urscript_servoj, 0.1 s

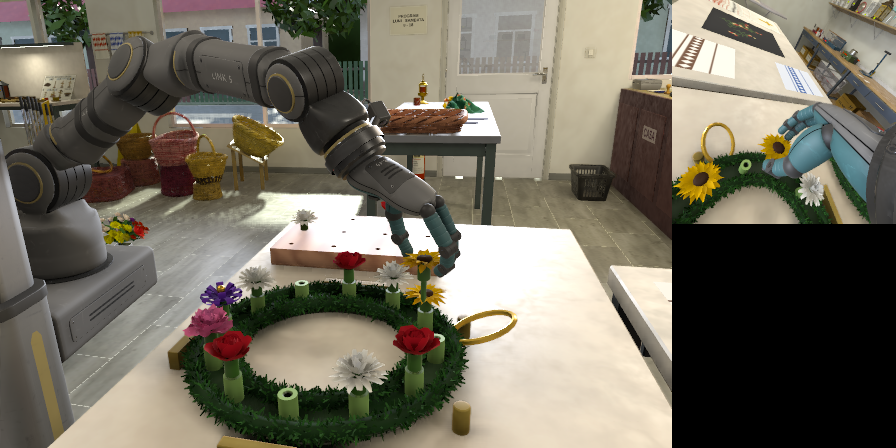R joints 91 49 -41 57 44 44 8, -158 -604 119, 23 -21 -95, -69 -73 0, 41, tips 12 12 104, 18 66 105, 3 66 105. Torso joints 521. Base. Camera -664 -597 317, 94 16 -31, 16 -99 -3
servoj([1.5968, 0.8605, -0.7243, 0.9897, 0.7651, 0.7731, 0.1345])
rq_move(125)
set_thumb([0.012, 0.012, 0.104])
set_index([0.018, 0.066, 0.105])
set_middle([0.003, 0.066, 0.105])
set_torso([0.521])
set_base([0.000, 0.000, 0.0000])

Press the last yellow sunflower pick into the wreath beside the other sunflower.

servoj([1.5709, 0.9007, -0.7255, 0.9677, 0.7602, 0.7522, 0.1770])
rq_move(171)
set_thumb([0.013, 0.024, 0.103])
set_index([0.017, 0.060, 0.104])
set_middle([0.003, 0.061, 0.104])
